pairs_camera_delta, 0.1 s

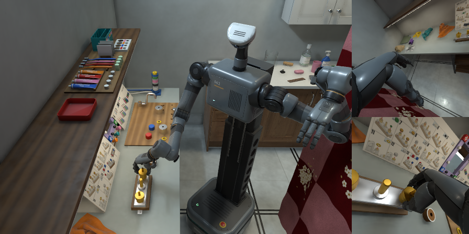R -177 296 1403, -1 81 59, -94 -21 27, 40, tips 17 18 123, 26 75 125, 6 75 125, -14 43 57. L 485 60 947, 0 80 60, 69 -43 58, 96, tips 17 13 122, 29 -106 123, 6 -107 125, -18 -107 121. Base. Camera 1158, 0 -80 -60

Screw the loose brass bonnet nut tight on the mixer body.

R: position x=+0 y=+0 z=-1 rotation rx=+0.4 ry=-5.9 rz=-4.8 grip=+2 thumb thumb_x=+0 thumb_y=-1 thumb_z=+0 index index_x=+0 index_y=+2 index_z=+0 middle middle_x=+0 middle_y=+2 middle_z=+0 ring ring_x=+0 ring_y=+0 ring_z=+0 | L: position x=+0 y=+0 z=+0 | base forward=+0 left=+0 turn_left=+0.0
